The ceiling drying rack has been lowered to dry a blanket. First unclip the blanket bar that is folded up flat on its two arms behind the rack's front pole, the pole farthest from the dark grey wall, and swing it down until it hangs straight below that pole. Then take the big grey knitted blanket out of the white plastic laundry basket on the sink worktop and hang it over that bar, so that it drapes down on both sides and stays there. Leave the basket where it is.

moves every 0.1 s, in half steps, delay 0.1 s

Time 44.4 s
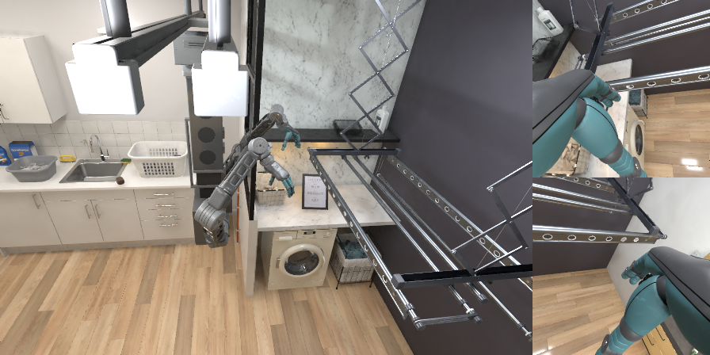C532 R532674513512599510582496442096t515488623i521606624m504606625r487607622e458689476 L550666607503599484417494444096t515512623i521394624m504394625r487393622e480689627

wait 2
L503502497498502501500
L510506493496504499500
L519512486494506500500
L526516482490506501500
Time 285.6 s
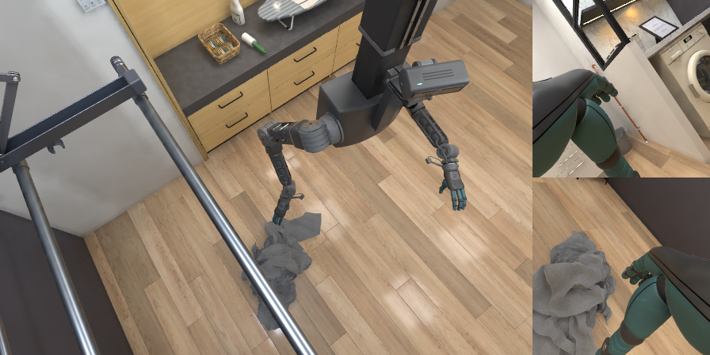C566 R487935377500600500449500414096t515488623i521606624m504606625r488607621e478809442 L677847364503579439496561579096t515521618i521385619m504385621r488384616e647823497

R500554500e507550497 L500554500e502544500
R500550500e504548499 L500552500e502542500
R500544500e502544500 L502546500e500544500
R500542500e498542500 L500540500e500544500
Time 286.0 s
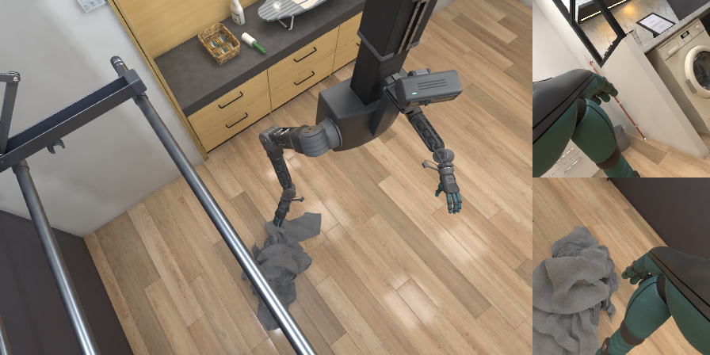C566 R487946377500600500449500414096t515488623i521606624m504606625r488607621e479819442 L677858364503579439496561579096t515521618i521385619m504385621r488384616e648832497

R500542500e500544500 L500542500e500544500
R500544500e500544500 L500544500e500544500
R500546500e500544500 L500546500e500544500
R500544500e500544500 L500542500e500544500
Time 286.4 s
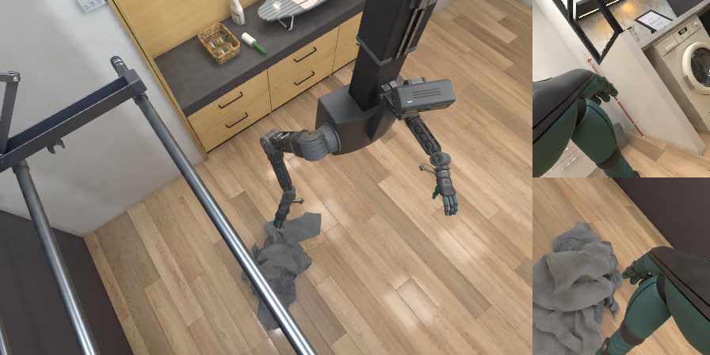C566 R487955377500600500449500414096t515488623i521606624m504606625r488607621e479828442 L677867364503579439496561579096t515521618i521385619m504385621r488384616e648841498

R500544500e500544500 L500544500e500544500
R500542500e500542502 L500542500e500544500
R500542500e498542502 L500542500e500544500
R500544500e500544500 L500544500e500544500
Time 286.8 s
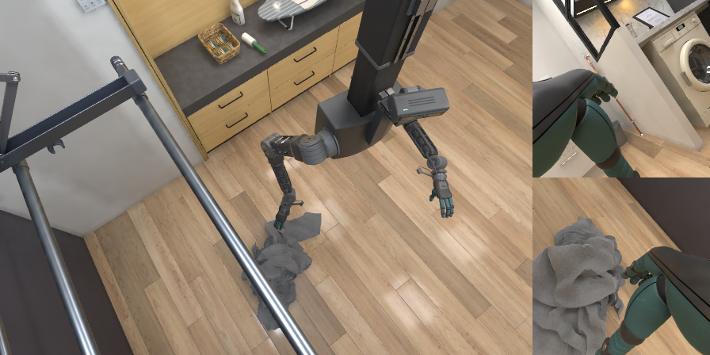C566 R487964377500600500449500414096t515488623i521606624m504606625r488607621e479837442 L677876364503579439496561579096t515521618i521385619m504385621r488384616e648850498

R500544500e500544500 L500544500e500544500
R500542500e500544500 L500542500e500544500
R500544500e500544500 L500544500e500544500
R498544500e500544500 L500544500e500544500
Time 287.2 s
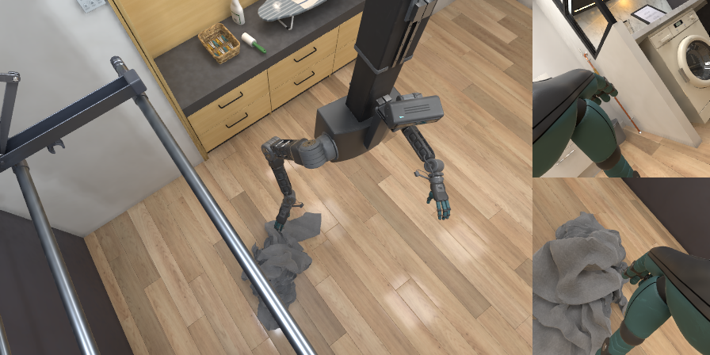C566 R487971377500600500449500414096t515488623i521606624m504606625r488607621e479846442 L677884364503579439496561579096t515521618i521385619m504385621r488384616e648859498

R500544500e500544500 L500544500e500544500
R500544500e500544500 L500542500e500544500
R500542500e498542500 L500542500e498544500
R500544500e500544500 L500544500e500544500
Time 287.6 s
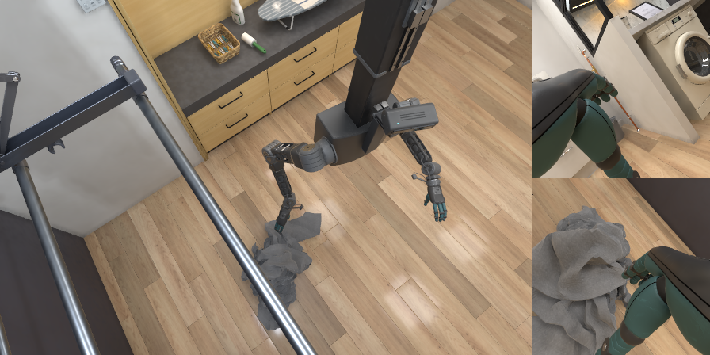C566 R486981377500600500449500414096t515488623i521606624m504606625r488607621e479855442 L677893364503579439496561579096t515521618i521385619m504385621r488384616e648868498

R500544500e500544500 L500546500e500544500
R500546500e500546500 L500546500e500544500
R500542500e500544500 L500542500e500544500
R500542500e500542502 L500542500e500544500
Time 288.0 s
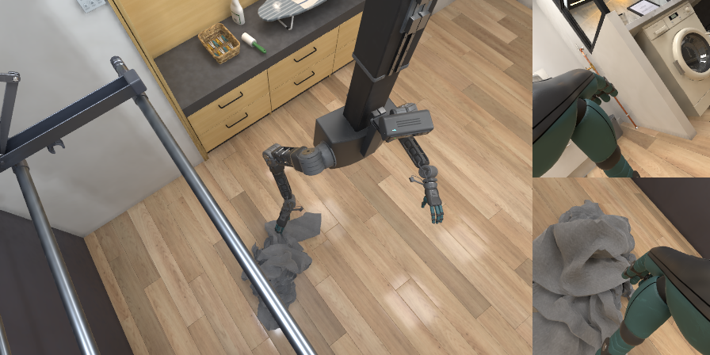C566 R486991377500600500449500414096t515488623i521606624m504606625r488607621e479864442 L677903364503579439496561579096t515521618i521385619m504385621r488384616e648877498

R500542500e500542500 L500542500e500544500
R500544500e500544500 L500544500e500544500
R500544500e500544500 L500544500e500544500
R500546500e500544500 L500546500e500544500
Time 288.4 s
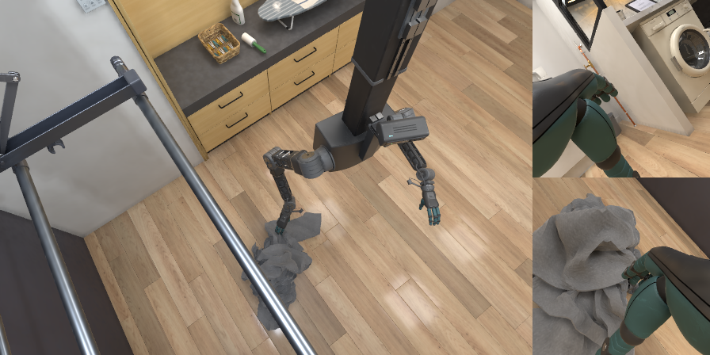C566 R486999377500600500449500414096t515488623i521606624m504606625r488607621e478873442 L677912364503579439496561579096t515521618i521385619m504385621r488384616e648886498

R500544500e500544500 L500544500e500544500
R500540500e498542502 L500540500e498544500
R500534500e493536503 L500534500e496544499
R500528502e491530503 L500528500e496540499
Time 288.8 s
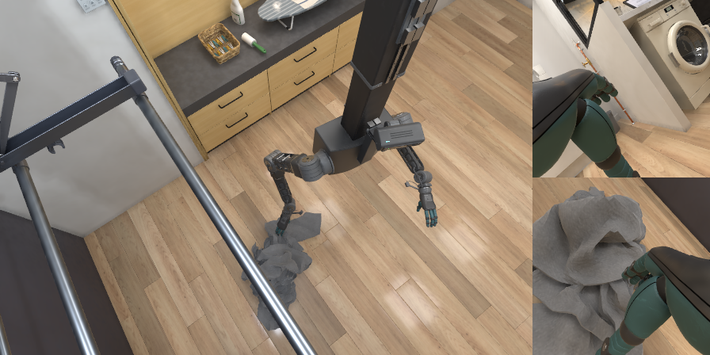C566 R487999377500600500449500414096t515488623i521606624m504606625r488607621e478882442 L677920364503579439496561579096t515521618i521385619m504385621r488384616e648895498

R500520500e496522501 L500520500e498528500
R500512500e500514502 L500512500e500514500
hold
hold
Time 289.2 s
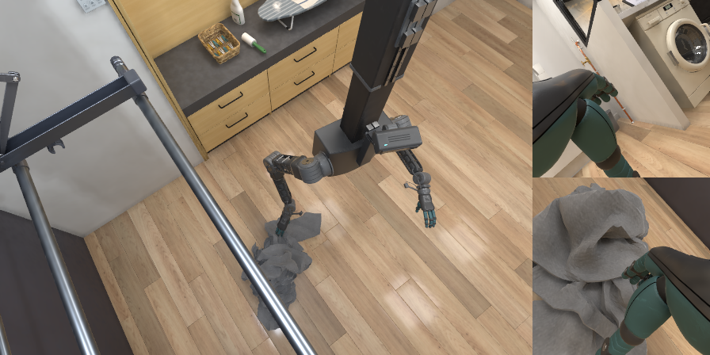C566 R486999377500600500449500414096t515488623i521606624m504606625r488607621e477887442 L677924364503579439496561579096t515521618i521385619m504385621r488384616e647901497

hold
hold
hold
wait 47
R502502502504498499500
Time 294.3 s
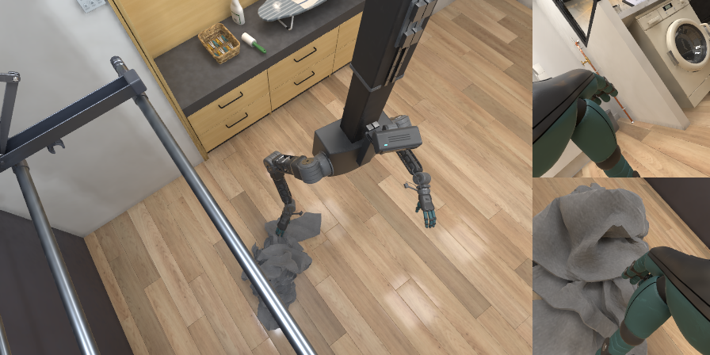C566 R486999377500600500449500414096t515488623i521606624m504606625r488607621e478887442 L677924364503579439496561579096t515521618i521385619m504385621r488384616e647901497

R503504507507496497500e500500500
R506506509509496495500e504500503
R510508512511494496500e505502505
R514510513513492494500e502502502
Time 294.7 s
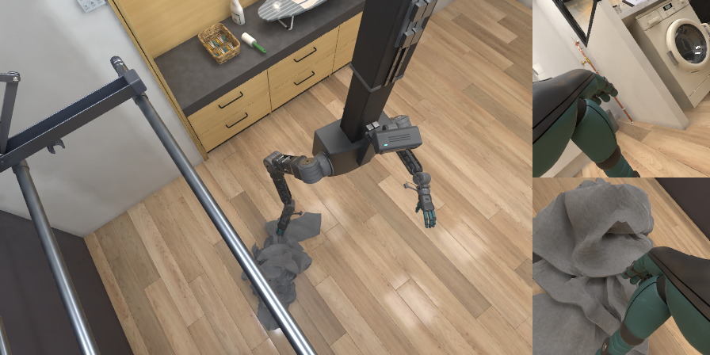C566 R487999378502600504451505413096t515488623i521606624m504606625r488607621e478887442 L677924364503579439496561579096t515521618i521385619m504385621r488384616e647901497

R514510513514490492500e502500502
R516508511512488488500e502498502
R521504510511486486500e502498502
R525502507509484485500e502498502
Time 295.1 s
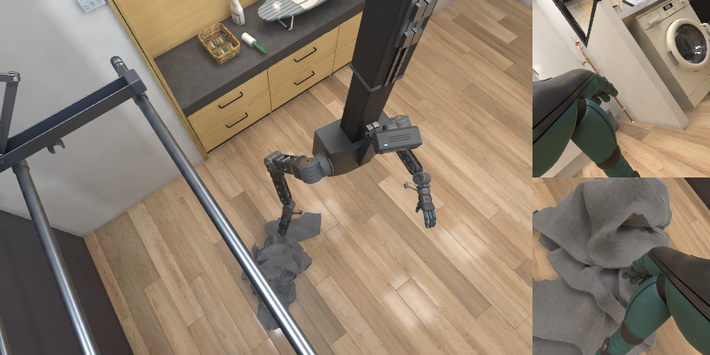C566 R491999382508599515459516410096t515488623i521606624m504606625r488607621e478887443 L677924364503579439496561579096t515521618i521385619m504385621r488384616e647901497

R528498503507482485500e501500504
R527496495503482482500e503500505
R526492488497482481500e503500505
R524486480491482482500e502498502
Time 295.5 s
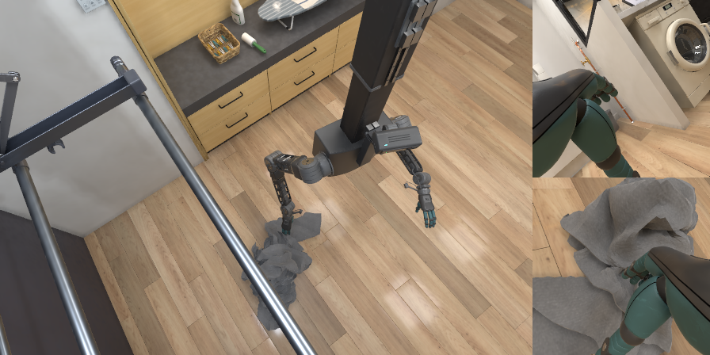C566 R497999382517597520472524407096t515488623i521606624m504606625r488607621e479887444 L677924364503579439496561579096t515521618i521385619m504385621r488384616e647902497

R521482473486484485500e502498502
R516478466484484489500e503498505
R509474461479486492500e503500505
R502472456474488495500e503500505
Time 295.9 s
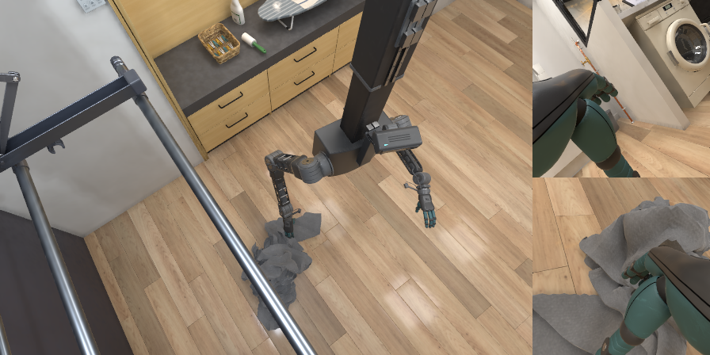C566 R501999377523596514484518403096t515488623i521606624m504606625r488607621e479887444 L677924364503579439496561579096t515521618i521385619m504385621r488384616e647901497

R492470454474492499500e503500505
R484470452473496503500
R476470453472498507500
R469472456474502512500e502500502
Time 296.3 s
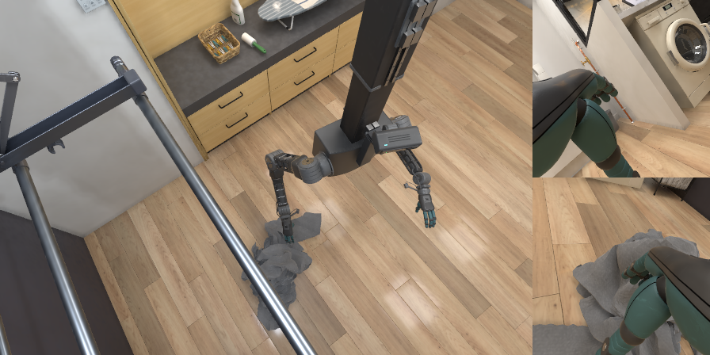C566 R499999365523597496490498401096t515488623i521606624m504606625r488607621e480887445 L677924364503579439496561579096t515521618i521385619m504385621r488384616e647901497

R462474461475504514500e502498502
R454474461476506518500e502498502
R453476467480508519500e502498502
R458480474487508518500e502500502
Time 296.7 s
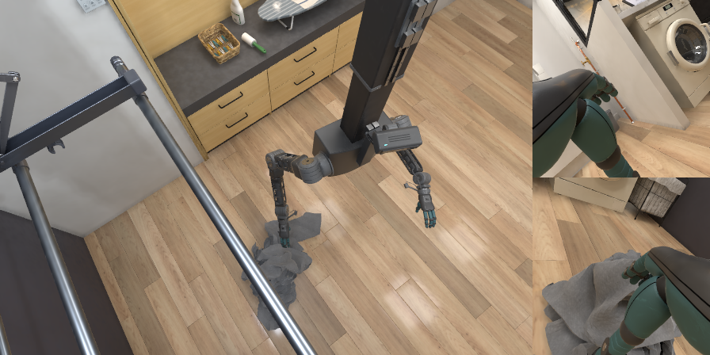C566 R491998357513597479489480403096t515488623i521606624m504606625r488607621e480886446 L677924364503579439496561579096t515521618i521385619m504385621r488384616e647901497

R459482480489508516500e503500505
R462486485491508515500e504500503
R467488490494508513500e504500503
R473492493496506511500e502500502
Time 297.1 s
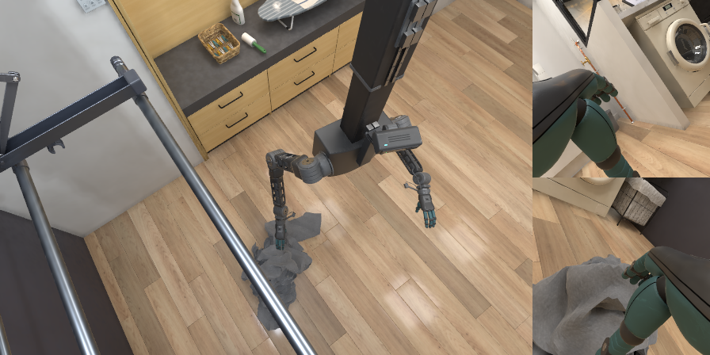C566 R482995353501596471486472405096t515488623i521606624m504606625r488607621e481886446 L677924364503579439496561579096t515521618i521385619m504385621r488384616e647901497

R480494496497504508500e502500502
R488496498497504506500e502500500
Re502500500
hold
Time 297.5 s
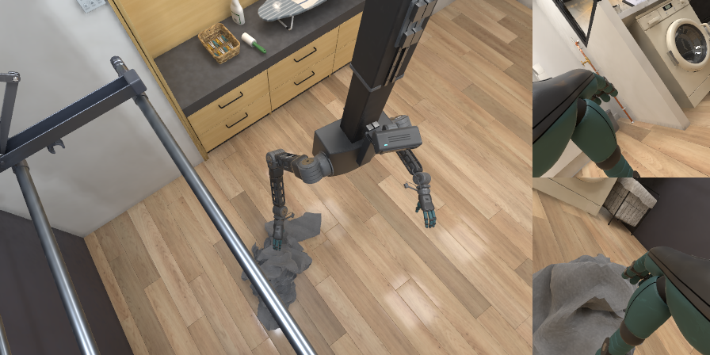C566 R478994352495595469484469406096t515488623i521606624m504606625r488607621e481886447 L677924364503579439496561579096t515521618i521385619m504385621r488384616e647901497

hold
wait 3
R500500502
hold
hold
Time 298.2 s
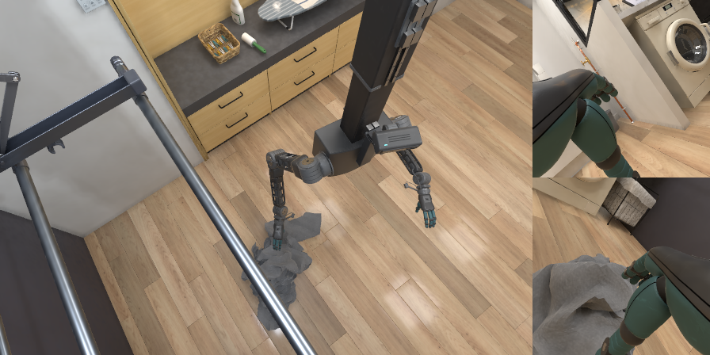C566 R478994352495595469484469406096t515488623i521606624m504606625r488607621e481886447 L677924364503579439496561579096t515521618i521385619m504385621r488384616e647901497

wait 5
R497512485498500502500
R493524468491500503500
R489536445485502503500
R486546432483502503500
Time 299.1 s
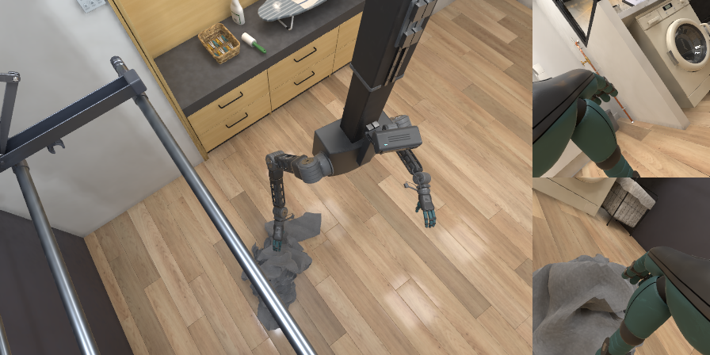C566 R478995350494595468484468407096t515488623i521606624m504606625r488607621e480888443 L677924364503579439496561579096t515521618i521385619m504385621r488384616e647901497

R486552430483502503500
R488552439486502501500
R492552452491500503500
R494552462496500501500
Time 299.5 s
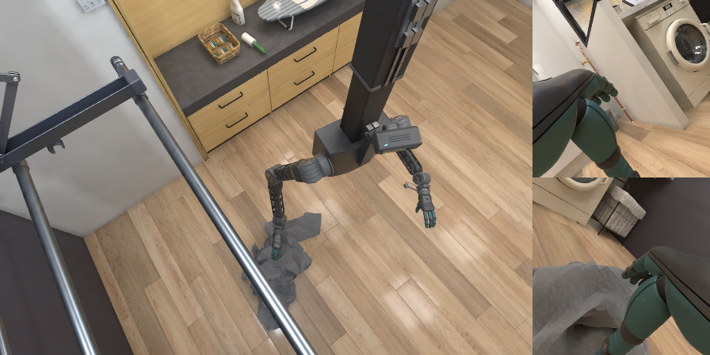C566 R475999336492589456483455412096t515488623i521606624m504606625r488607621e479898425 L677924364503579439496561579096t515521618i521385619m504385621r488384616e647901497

R495552471
R494550475
R496540479 L500500500
R497530485
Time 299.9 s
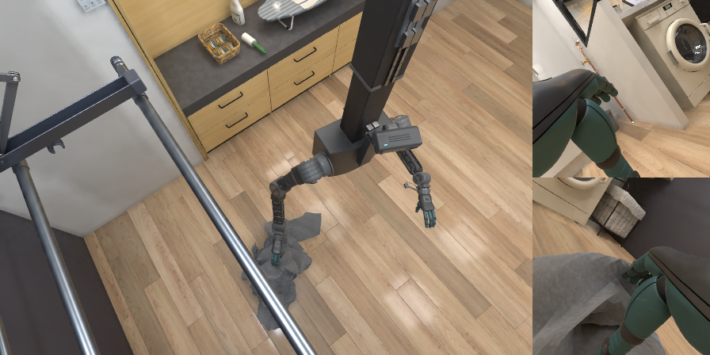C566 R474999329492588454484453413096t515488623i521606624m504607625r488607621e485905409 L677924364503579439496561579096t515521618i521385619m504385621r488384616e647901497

R497516493
R498508500m501499501
hold
Rt500511502i500495502m500494501r500495500
